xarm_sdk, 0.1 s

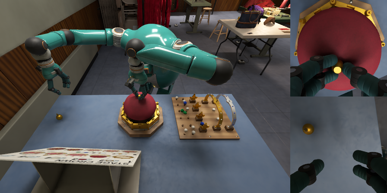R 577 -236 970, -1 -1 -100, -94 -34 1, 40, tips 0 -29 146, 12 28 147, -12 28 147. L 413 156 981, -1 1 -100, 0 -100 -1, 4, tips 0 13 144, 12 -10 146, -12 -7 146. Base. Camera 784 436 1421, -60 -40 -70, -54 84 -2
right.set_servo_cartesian([576.6, -235.9, 969.8, 179.5, -0.3, -70.1])
right.set_gripper_position(268)
right.move_thumb(0.0, -29.2, 145.7)
right.move_index(11.5, 27.7, 146.8)
right.move_middle(-11.5, 27.7, 146.8)
left.set_servo_cartesian([412.7, 155.8, 981.4, -179.5, 0.3, 0.1])
left.set_gripper_position(29)
left.move_thumb(0.0, 12.8, 144.4)
left.move_index(11.5, -9.6, 145.9)
left.move_middle(-11.5, -7.5, 145.8)
base.move(0.0, 0.0, 0.0)

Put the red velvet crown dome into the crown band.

right.set_servo_cartesian([576.5, -235.8, 970.0, 179.5, -0.3, -70.1])
right.set_gripper_position(271)
right.move_thumb(0.0, -29.1, 145.8)
right.move_index(11.5, 28.1, 146.9)
right.move_middle(-11.5, 28.1, 146.9)
left.set_servo_cartesian([412.7, 155.7, 974.4, -179.6, 0.3, 0.1])
left.set_gripper_position(0)
left.move_thumb(0.0, -1.5, 137.7)
left.move_index(11.5, 0.9, 141.6)
left.move_middle(-11.5, 2.3, 141.7)
base.move(-0.2, 0.1, 0.0)
